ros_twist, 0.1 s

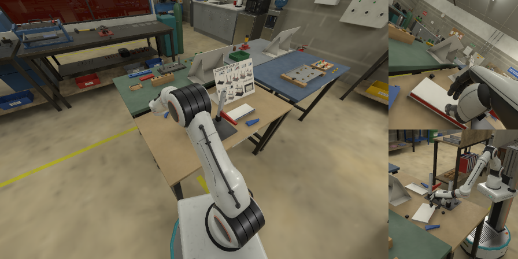R 791 66 95, 28 -30 -91, 62 -66 41, 22, tips 22 45 176, 33 88 178, 9 88 178, -14 57 94, -30 56 85. Base. Head -11 49. Camera 18 142 756, 64 -13 -76, -20 -98 0

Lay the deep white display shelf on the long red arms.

twist: {linear: {x: 0.001, y: 0.000, z: -0.021}, angular: {x: 0.00, y: 0.00, z: 0.00}}
gripper: {position: 0.023}
thumb: {thumb_x: 0.000, thumb_y: 0.000, thumb_z: 0.000}
index: {index_x: 0.000, index_y: 0.000, index_z: 0.000}
middle: {middle_x: 0.000, middle_y: 0.000, middle_z: 0.000}
ring: {ring_x: 0.000, ring_y: 0.000, ring_z: 0.000}
little: {little_x: 0.000, little_y: 0.000, little_z: 0.000}
cmd_vel: {linear: {x: 0.000, y: 0.000}, angular: {z: 0.00}}
head: {pan: 0.00, tilt: 0.00}
